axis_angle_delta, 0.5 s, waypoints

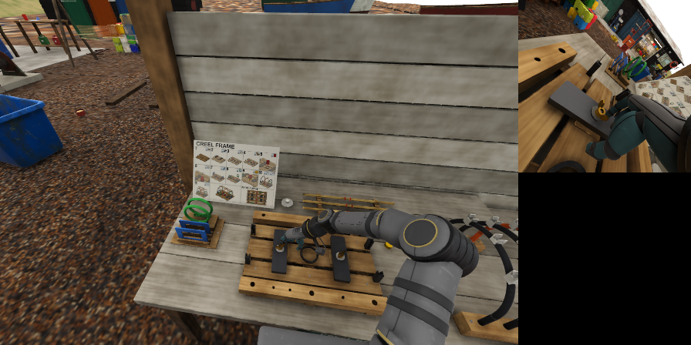R 472 105 70, 0 0 -100, 21 98 0, 31, tips 13 12 104, 11 75 105, 6 36 63. Base. Camera 24 170 815, 75 10 -65, 13 -99 0

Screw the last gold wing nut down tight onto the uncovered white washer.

position: -2.0 2.8 -0.1; rotation: -0.12 0.26 -0.96 0.9; gripper: 2.5; thumb: 0.1 -0.1 0.0; index: 0.2 -1.2 0.0; middle: 0.0 0.0 0.0
base: 0.0 0.0 0.0
